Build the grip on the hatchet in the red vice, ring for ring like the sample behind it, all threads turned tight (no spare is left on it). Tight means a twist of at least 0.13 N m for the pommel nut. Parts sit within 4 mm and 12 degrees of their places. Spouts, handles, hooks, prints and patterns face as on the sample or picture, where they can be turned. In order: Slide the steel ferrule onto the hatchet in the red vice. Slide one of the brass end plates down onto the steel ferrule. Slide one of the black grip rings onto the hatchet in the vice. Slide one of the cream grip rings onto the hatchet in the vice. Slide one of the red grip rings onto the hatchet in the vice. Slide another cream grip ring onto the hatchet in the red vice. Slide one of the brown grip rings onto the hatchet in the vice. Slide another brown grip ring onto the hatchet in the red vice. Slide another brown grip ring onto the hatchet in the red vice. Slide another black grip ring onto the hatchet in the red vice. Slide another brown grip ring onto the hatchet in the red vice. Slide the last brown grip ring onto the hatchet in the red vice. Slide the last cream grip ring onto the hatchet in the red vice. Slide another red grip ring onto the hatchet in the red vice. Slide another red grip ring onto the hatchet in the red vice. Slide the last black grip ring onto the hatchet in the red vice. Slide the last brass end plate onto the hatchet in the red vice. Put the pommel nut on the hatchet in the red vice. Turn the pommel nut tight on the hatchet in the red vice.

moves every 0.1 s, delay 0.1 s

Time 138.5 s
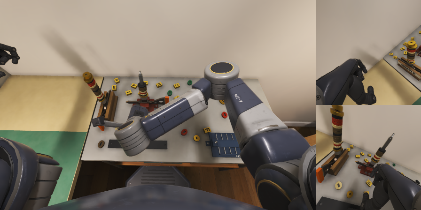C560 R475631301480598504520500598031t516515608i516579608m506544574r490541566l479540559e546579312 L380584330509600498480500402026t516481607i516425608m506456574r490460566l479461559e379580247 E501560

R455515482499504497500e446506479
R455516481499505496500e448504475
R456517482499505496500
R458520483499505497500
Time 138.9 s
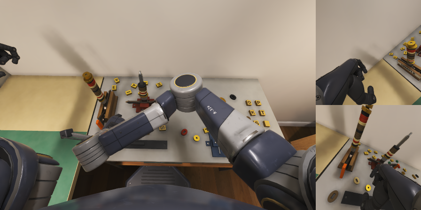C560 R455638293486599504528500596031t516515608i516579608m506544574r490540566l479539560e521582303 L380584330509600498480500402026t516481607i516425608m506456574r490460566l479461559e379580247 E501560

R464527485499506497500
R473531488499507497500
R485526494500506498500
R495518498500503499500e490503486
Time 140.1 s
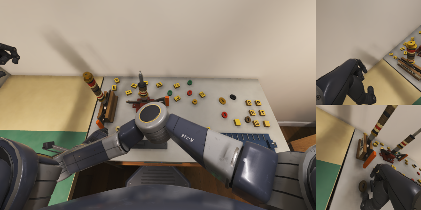C560 R437658287494600503540500592031t516515608i516579608m506544574r490540566l479539560e501588283 L380584330509600498480500402026t516481607i516425608m506456574r490460566l479461559e379580247 E501560

R499515500
R501510500
R501504499
R501502499
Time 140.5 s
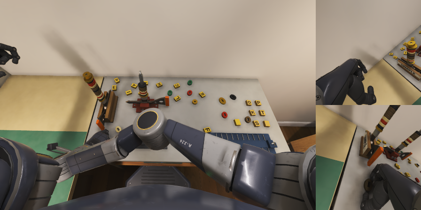C560 R436664287493600503540500592031t515515607i516579608m506544574r490540566l479539560e500590279 L380584330509600499480500402026t516481607i516425608m506456574r490460566l479461559e380580247 E501560

hold
hold
Rt501504499i501495499
hold
hold
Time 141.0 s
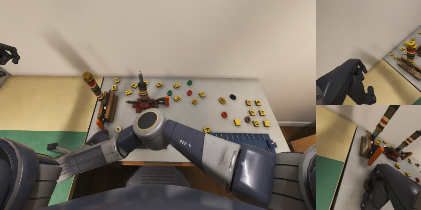C560 R435664287493600503540500592030t515516607i516578608m506544574r490540566l479539560e500590279 L380584330509600499480500402026t516481607i516425608m506456574r490460566l479461559e379581247 E501560

Rt501505500i500495500
hold
Ri501496500
Ri500496500
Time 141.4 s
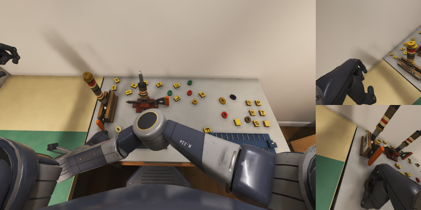C560 R435664287493600503540500592022t516521606i517572607m506544574r490540566l479539560e500590279 L380584330509600498480500402026t516481607i516425608m506456574r490460566l479461559e379580247 E501560

Rt500502500i500495500
Rt500499500i500499500
Rt500503499i501496498m500500498r500500498l500501498
Rt500507498i501493497m500500497r500500497l501500497
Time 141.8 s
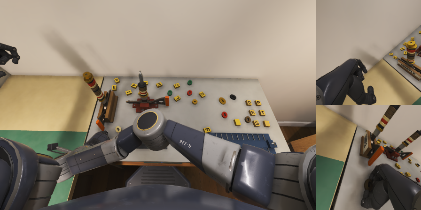C560 R435664287493600503540500592020t517521606i517569607m506544574r490540566l479539560e500590279 L380584330509600499480500402026t516481607i516425608m506456574r490460566l479461559e379580247 E501560

Rt500509498i501492497m500500497l501501497
R502497499t501510497i502490497m500500497r500500497l501501497
R502491499m500500497r500500497
R502482500500497500500m500500497l500500498
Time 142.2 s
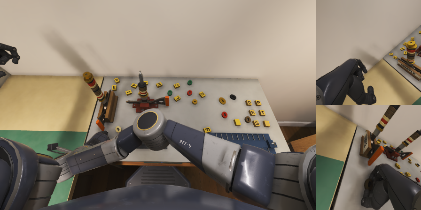C560 R436664287494600503540500592018t517523606i517569607m507544571r490540563l479540556e500590279 L380584330509600499480500402026t516481607i516425608m506456574r490460566l479461559e380580247 E501560

R504472500500493500500i501489496m500500497r500500497l500500498e506487518
R511467502500488500500
R521469505500484500500m500500497r500501497l500501498
R528473507500482500500
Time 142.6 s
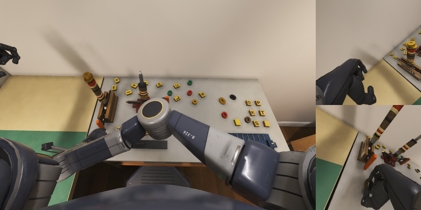C560 R438654288493600502530500595018t517523607i517569607m507544567r490540560l479540554e504586288 L380584330509600499480500402026t516481607i516425608m506456574r490460566l479461559e380581247 E501560

R531475507500482500500m500500497r500501498l500501498e535489534
R532476507500482500500e536486531
R532477507500482499500e539486528
R532477507500482499500m500501499r500501499e541485525
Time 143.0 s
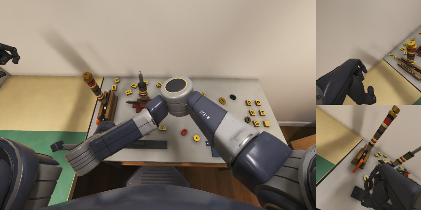C560 R451642291492600500503500600018t517523607i517569607m507544564r490541557l478541552e520581303 L380584330509600498480500402026t516481607i516425608m506456574r490460566l479461559e379581247 E501560

R532477506500481500500e543483522
R532476507500482500500e546482519
R531476509500482500500r499501499e548479515
R528476511500482500500
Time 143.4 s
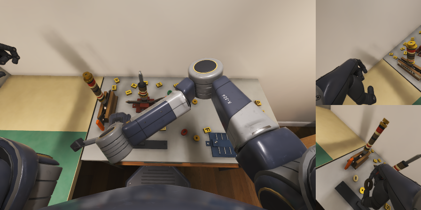C560 R465632294493600499475500597019t517523607i517569607m507545563r490542556l478541551e540574312 L380584330509600499480500402026t516481607i516425608m506456574r490460566l479461559e379580247 E501560

R525475513500482500500
R521474515500482499500
R518473518500481500500e550475498
R515473521499481500500
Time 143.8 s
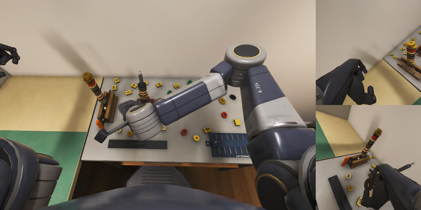C560 R475621300494600497449500586019t517523607i517569607m507545563r490542556l478541551e562565316 L380584330509600499480500402026t516481607i516425608m506456574r490460566l479461559e379581247 E501560

R513472524499482500500
R510471526500482500500
R507470528501482500500
R505470529500481500500
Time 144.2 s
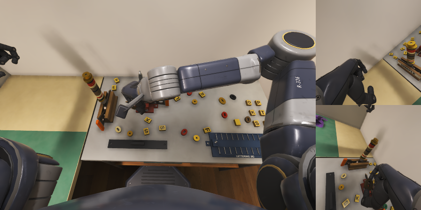C560 R481609311495600495427500569019t517523607i517569607m507545563r490542556l478541551e580555312 L380583330509600499480500402026t516481607i516425608m506456574r490460566l479461559e379580247 E501560

R505471529500481500500
R506473530500481500500e506497497
R506478531500481500500
R506485533500482501500
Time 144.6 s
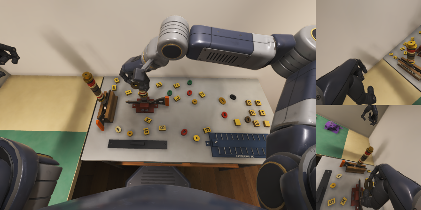C560 R483596324497600493411501546019t517523607i517569607m507545563r490542556l478541551e586552309 L380584330509600499480500402026t516481607i516425608m506456574r490460566l479461559e379580247 E501560

R506493533500482500500
R506498529501485500500
R504501520501489500500e490504504
R503501510501494500500e492502503
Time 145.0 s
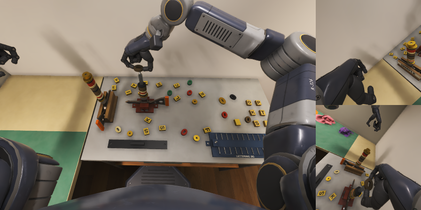C560 R485592339498600493402500522019t517523607i517569607m507545563r490542556l478541551e583557311 L380583330509600498480500402026t516481607i516425608m506456574r490460566l479461559e379580247 E501560

R502500503e495502502
R501500501501499500500e497502501
R501500500e498499501
R501500499500500500500
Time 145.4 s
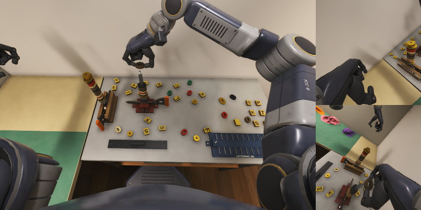C560 R486593342499600493401500516019t517523607i517569607m507545563r490542556l478541551e581558312 L380584330509600499480500402026t516481607i516425608m506456574r490460566l479461559e379581247 E501560

hold
hold
R501501495
R500503491500501500500
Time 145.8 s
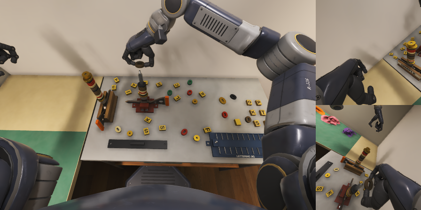C560 R486592342499600493401500516019t517523607i517569607m507545563r490542556l478541551e581557312 L380583330509600499480500402026t516481607i516425608m506456574r490460566l479461559e379580247 E501560

R500503492500502500500
R500503494
R501504496
R501505497
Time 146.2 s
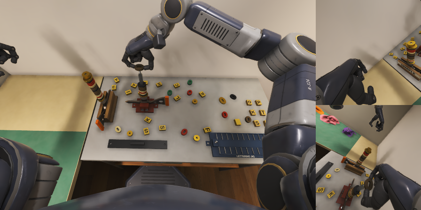C560 R485593340499600493402500518019t517523607i517569607m507545563r490542556l478541551e582557311 L380583330509600499480500402026t516481607i516425608m506456574r490460566l479461559e379580247 E501560

R501506498
R501508499
R501509499
R501511499
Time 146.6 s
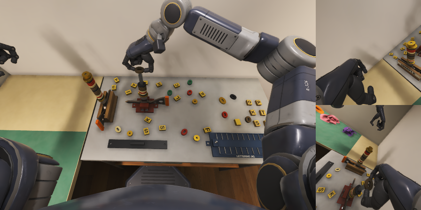C560 R485596339499600493402500517019t517523607i517569607m507545563r490542556l478541551e582559311 L380583330509600498480500402026t516481607i516425608m506456574r490460566l479461559e379580247 E501560

R501509499497501501500
R501508499493501502500
R501509499488500502500e494509501
R501511500484499503500
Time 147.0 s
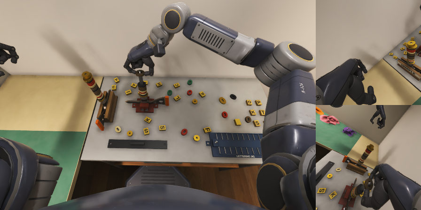C560 R485601339498599488402500518018t517523607i517569607m507545563r490542556l478541551e582563311 L380583330509600499480500402026t516481607i516425608m506456574r490460566l479461559e379580247 E501560

R501513500483500503500
R501514500484500503500t499509497r500501500
R501519500491500502500
R501525499
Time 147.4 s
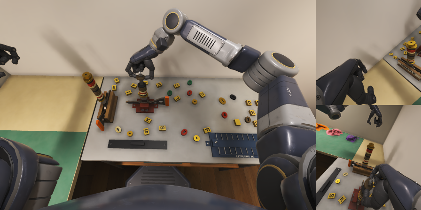C560 R485607339493593464402500518018t517523607i517569608m507545563r490543556l478541551e578570311 L380584330509600498480500402026t516481607i516425608m506456574r490460566l479461559e379581247 E501560

R502521499500500500500
R502513499e499504499
R501505499
hold
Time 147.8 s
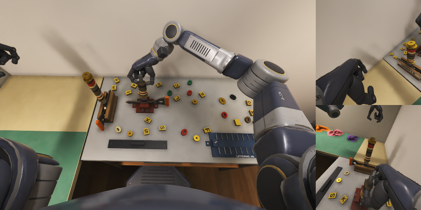C560 R485616338493592462402500518018t516523607i517569608m507545563r490543556l478541551e577575310 L380584330509600499480500402026t516481607i516425608m506456574r490460566l479461559e379581247 E501560

hold
hold
R502500501t500505498i501494498
R502500503t500501500i500499500
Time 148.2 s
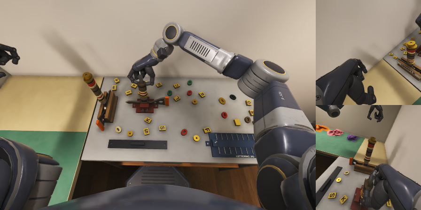C560 R485616339493592462402500518018t516523607i517569608m507545563r490543556l478541551e577575310 L380584330509600499480500402026t516481607i516425608m506456574r490460566l479461559e379581247 E501560

R503499511t500498500i500501500
R506498520500499500500t499497500i500503500
R513493528501495500500t498496500i499504500
R521491527502491500500t499496500i499506500m500499505r500498503l500499502
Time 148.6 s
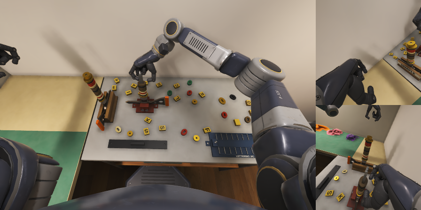C560 R487616345494592462401500516022t517521607i517571608m507545563r490543556l478541551e575574311 L380584330509600499480500402026t516481607i516425608m506456574r490460566l479461559e379581247 E501560

R534497511502489500500m500499506r500499503l501498505e502494501
R545505493502488500500m500500506r500498506l500499504e522501494
R550509485502488500500m500500506r500500504e529506490
R549510483502488500500m500500505l500500502e529506488
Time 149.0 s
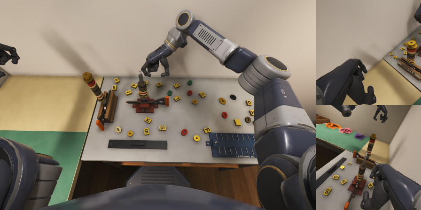C560 R503615348500593464400500499027t516518607i516576608m507544569r490541561l478540555e577572311 L380584330509600499480500402026t516481607i516425608m506456574r490460566l479461559e379580246 E501560

R548511483502488500500m500499504r500500502
R547512484502488500500r500500502
R547511484502488500500r500500502l501500502
R548510484502488500500r500500502e524503484
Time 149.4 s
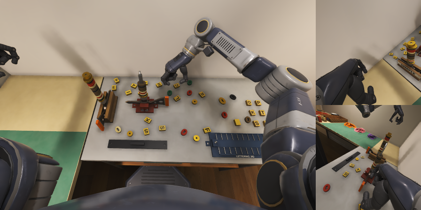C560 R524621341506595468402500481027t516518607i516576608m507543574r490541564l478540557e589576305 L379584330509600498480500402026t516481607i516425608m506456574r490460566l479461559e379581247 E501560

R549510484502489500500e524501484
R548511484502489501500r500499501l500500501e522503483
R548511484501488501500r500499501l500499501e520503482
R548511484501488500500e518502483
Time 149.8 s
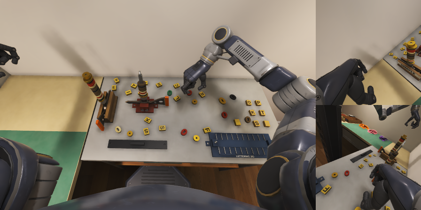C560 R545626335510596473407500464027t516518607i516576608m507543574r490541565l479540559e600578297 L379584330509600499480500402026t516481607i516425608m506456574r490460566l479461559e379581247 E501560

R548511484502488500500e518502482
R547511484502488501500e519494482
R548511484502489501500e519486484
R548510484502489501500e518481486
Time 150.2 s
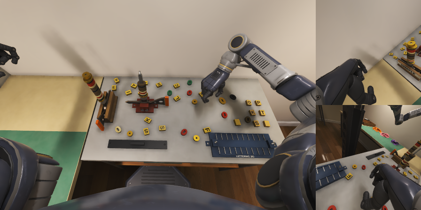C560 R566631328513597478415500448027t516518607i516576608m507543574r490540566l478539560e609578288 L379584330509600499480500402026t516481607i516425608m506456574r490460566l479461559e379581247 E501560

R548511484501488501500e515484486
R548511484501488501500e513484487
R548511484502488501500e512486487
R548511484502488501500
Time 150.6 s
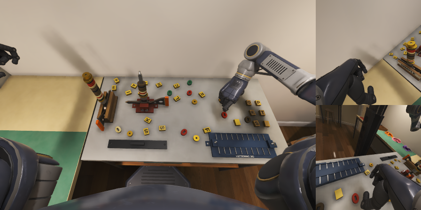C560 R588636321515597483425500434027t516518607i516576608m507543574r490540566l478539560e617570281 L379584330509600498480500402026t516481607i516425608m506456574r490460566l479461559e379581247 E501560

R547513484501488501500
R545517485501488501500
R538524487502487502500e503504493
R530529489502487502500e500507498
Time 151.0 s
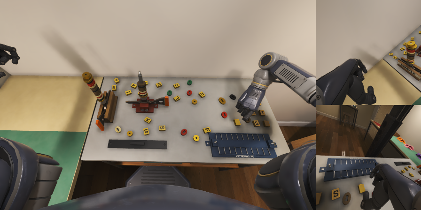C560 R608643315515598488439500421027t516518607i516576608m507543574r490540566l478539560e620570275 L379584330509600499480500402026t516481607i516425608m506456574r490460566l479461559e379581247 E501560

R518525493501490501500e498507500
R507518497501494500500
R501510499
R500503499500499500500
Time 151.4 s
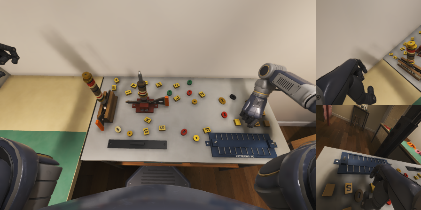C560 R614653313515598491449500414027t516518607i516576608m507543574r490540566l478539560e620572274 L379583330509600498480500402026t516481607i516425608m506456574r490460566l479461559e379580247 E501560

hold
R500500499
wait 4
R499500500
hold
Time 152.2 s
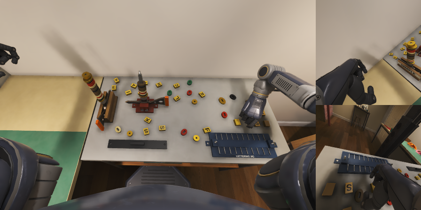C560 R614653313515598491450500414027t516518607i516576608m507543574r490540566l478539560e620573274 L379583330509600498480500402026t516481607i516425608m506456574r490460566l479461559e379580247 E501560

hold
R500499499
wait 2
R501504498
R502510497
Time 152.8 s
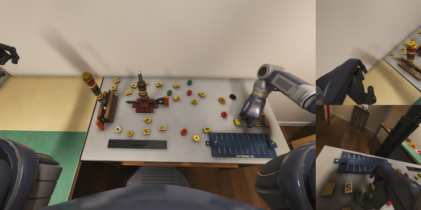C560 R614653313515598491450500414027t516518607i516576608m507543574r490540566l478539560e620573274 L379583330509600499480500402026t516481607i516425608m506456574r490460566l479461559e379580247 E501560

R503515496
R503517496
R502515497
R501510499
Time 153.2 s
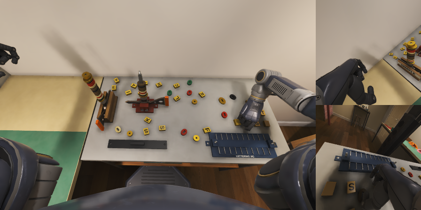C560 R615660312515598491450500414027t516518607i516576608m507543574r490540566l478539560e619576274 L379583330509600499480500402026t516481607i516425608m506456574r490460566l479461559e379580247 E501560

R499505503
R497502507
R496501510
R497500510
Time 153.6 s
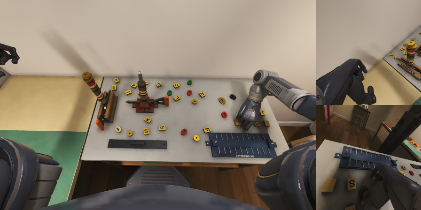C560 R615662314515598491450500414026t516519606i516576608m507543574r490540566l478539560e617578277 L379583330509600499480500402026t516481607i516425608m506456574r490460566l479461559e379580247 E501560

R499496506500502500500
R500492502500504500500
R502490501500509500500e501495500
R502492502500515500500e500498500
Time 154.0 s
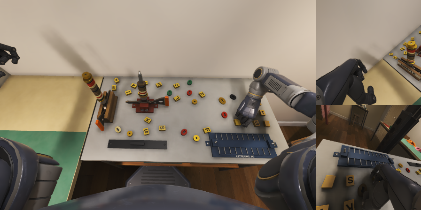C560 R614660316515598491446500416026t516518607i516576608m507543574r490540566l478539560e616578278 L379583330509600498480500402026t516481607i516425608m506456574r490460566l479461559e379580247 E501560

R502495503500518501500e500501500
R502498503500519501500
R503498504500519500500
R503498503500519500500
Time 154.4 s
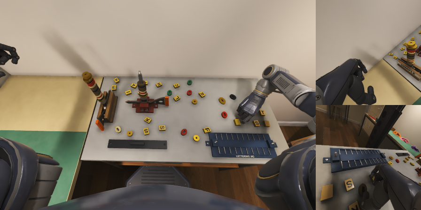C560 R615658318511598487425500434026t516518607i516576608m507543574r490540566l478539560e616578278 L379583330509600498480500402026t516481607i516425608m506456574r490460566l479461559e379580247 E501560

R503498503501519500500
R503497503501518500500
R503497503500518500500
R502498503500519500500e503500495
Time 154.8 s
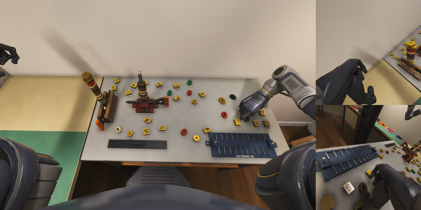C560 R616657320507599484409500458026t516518607i516576608m507543574r490540566l478539560e617580275 L379583330509600499480500402026t516481607i516425608m506456574r490460566l479461559e379580247 E501560

R502498503500519500500
R503498503500519500500
R503498503500518500500
R503498503501518500500
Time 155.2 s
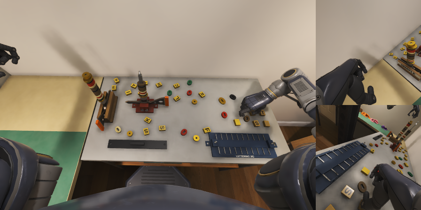C560 R617656321502598482401500486026t516518607i516576608m507543574r490540566l478539560e619580272 L379584330509600498480500402026t516481607i516425608m506456574r490460566l479461559e379581247 E501560

R502498503501518500500
R502498502500517500500
R502498501500513500500
R501498501500508500500e503497496
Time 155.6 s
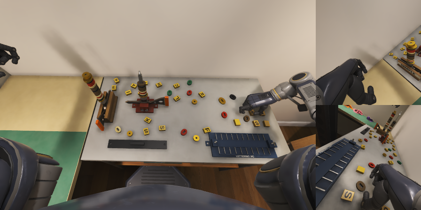C560 R618656323498598483401500512026t516518607i516576608m507543574r490540566l478539560e621582266 L379584330509600499480500402026t516481607i516425608m506456574r490460566l479461559e379581247 E501560

R501499500500504500500
hold
hold
hold
R500504496500498500500t500501500i500499500
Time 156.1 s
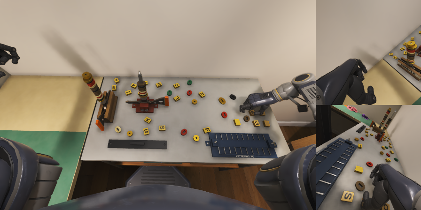C560 R618655323497598483402500518026t516518607i516576608m507543574r490540566l478539560e621581264 L379584330509600498480500402026t516481607i516425608m506456574r490460566l479461559e379580247 E501560

R500509492500497500500
R500515490500496500500
R501517490501496500500
R501515494
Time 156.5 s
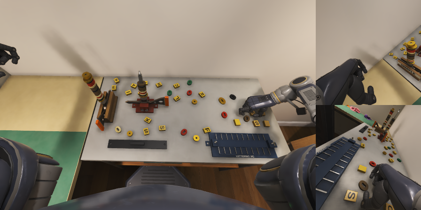C560 R618659321497598482401500514025t516519607i516575608m507543574r490540566l478539560e621583264 L379583330509600499480500402026t516481607i516425608m506456574r490460566l479461559e379580247 E501560

R501511497500499499500
hold
R499501499t501500500
hold
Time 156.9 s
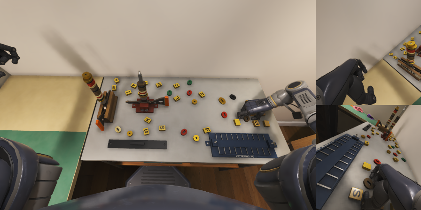C560 R619664319498598483401500511025t516519606i516575608m507543574r490540566l478539560e620585265 L379584330509600499480500402026t516481607i516425608m506456574r490460566l479461559e379580247 E501560

hold
Rt501504500i501496500
Ri500495500
Rt500504500
Ri501495500
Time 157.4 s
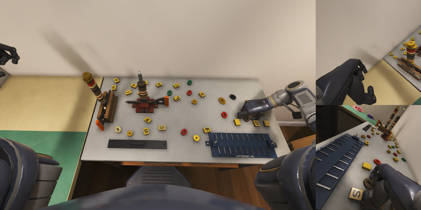C560 R619664319499599483401501511021t517521606i517571607m507543574r490540566l478539560e620585265 L379584330509600499480500402026t516481607i516425608m506456574r490460566l479461559e379581247 E501560

Ri501495500
Rt500503500
Rt500504500i500495500
Rt500504500i500495500
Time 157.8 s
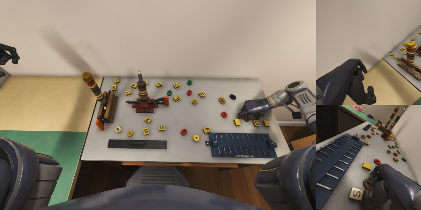C560 R619664319499598483401501511016t517523606i518566607m507543574r490540566l478539560e620585265 L379584330509600499480500402026t516481607i516425608m506456574r490460566l479461559e379580247 E501560

Rt500501500i500499500
Rt500504499i501496498m500500498r500500498l501501498
Rt501508497i502493496m500500497r500500497
Rt501509497i502491496m500500497l501500497
